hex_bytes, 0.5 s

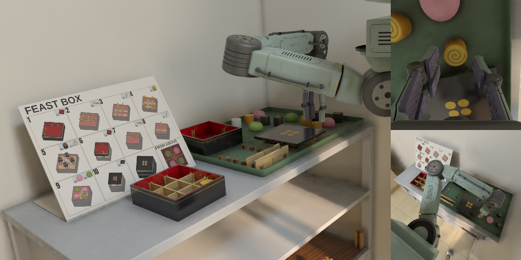R 365 393 1409, 0 100 0, 49 0 -87, 46. Base. Camera 458, -3 28 96, 100 10 0

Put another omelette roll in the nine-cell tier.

7F27F78948008008009E7800800800
